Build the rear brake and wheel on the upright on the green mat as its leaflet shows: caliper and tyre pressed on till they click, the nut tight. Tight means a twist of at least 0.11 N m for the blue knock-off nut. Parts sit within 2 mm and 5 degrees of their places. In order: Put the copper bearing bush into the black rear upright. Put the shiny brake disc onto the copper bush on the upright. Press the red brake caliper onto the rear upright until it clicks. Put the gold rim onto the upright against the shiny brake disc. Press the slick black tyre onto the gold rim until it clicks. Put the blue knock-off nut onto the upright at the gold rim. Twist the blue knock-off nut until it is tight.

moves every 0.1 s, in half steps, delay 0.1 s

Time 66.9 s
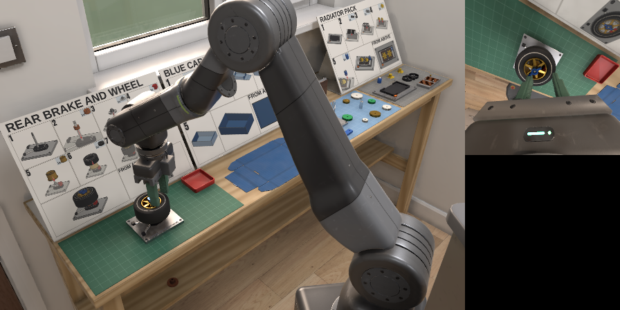C534 R452664446500600500530500595040e507546400

R449498512500484500500
R469500514500484500500
R498498502500488502500
R524498480
R530498472
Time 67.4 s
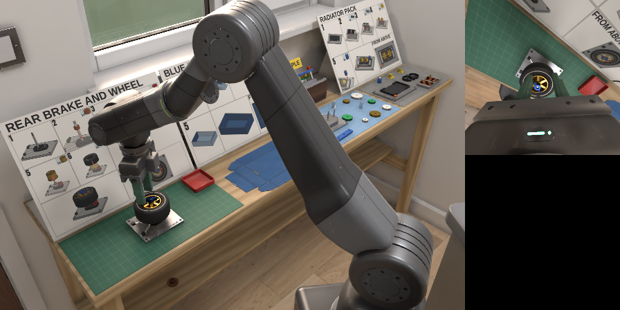C534 R443664448500600500516500599040e501550401

R517498483500500500500
hold
hold
hold
R502498500500500500460
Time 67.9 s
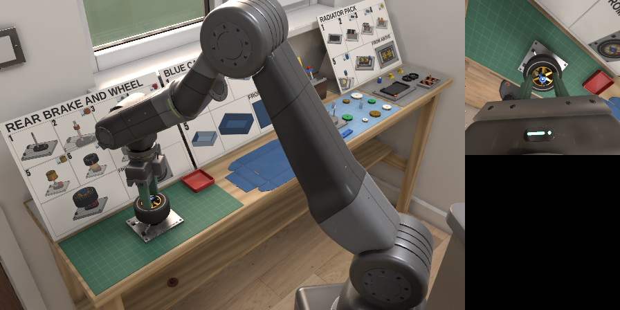C534 R447664445500600500515500599040e504548399

hold
hold
hold
hold
hold
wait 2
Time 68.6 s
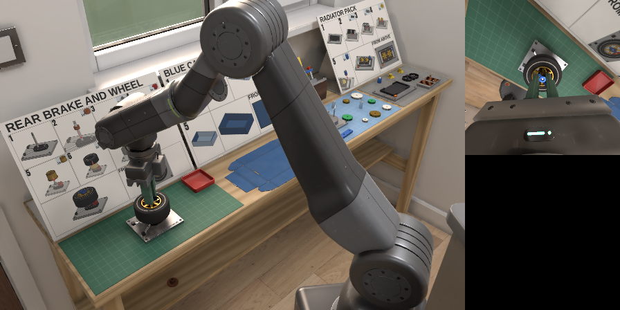C534 R447664445500600500515500599013e504548399

R502498498500522500500
R502498498500564500500
R502498498500592500500
R502498498500598500500
R502498498500600500500
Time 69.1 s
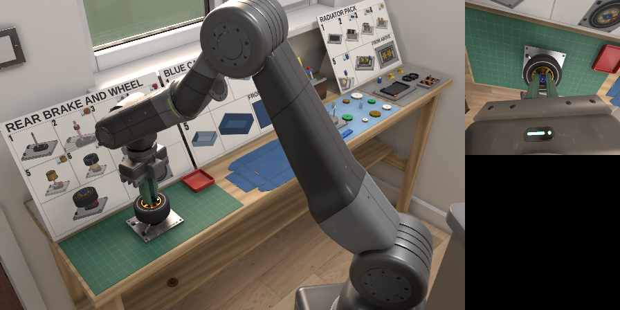C534 R447664445500600500562500579013e504548399

R502498498500600500500
R502498498500590500500
R502498498500574500500
R502498498500564500500
R502498498500562500500
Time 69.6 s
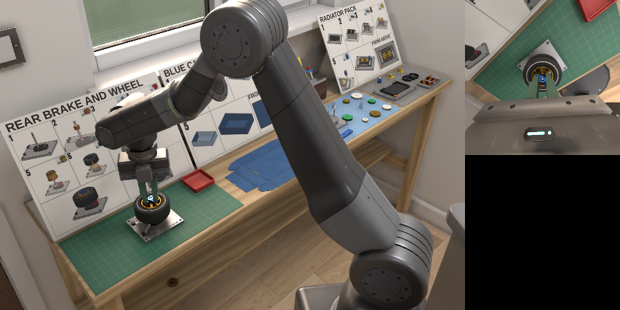C534 R447664445500600500600500503013e504548399

R500498498500552500500
R500498498500536500500
R500498498500526500500
R502498500500522502500
R502498500500522502500
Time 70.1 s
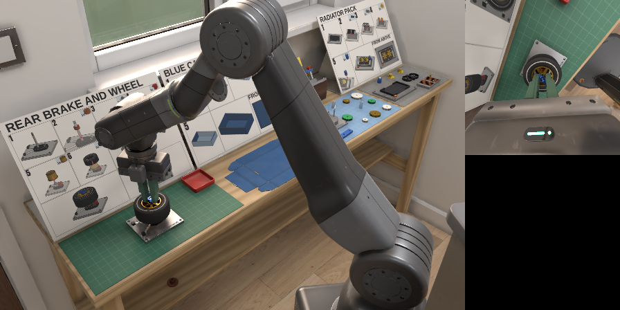C534 R447664445500600500596500472013e504548399

R502498498500522500500
R500498498500518500500
hold
hold
R502498498500504500527
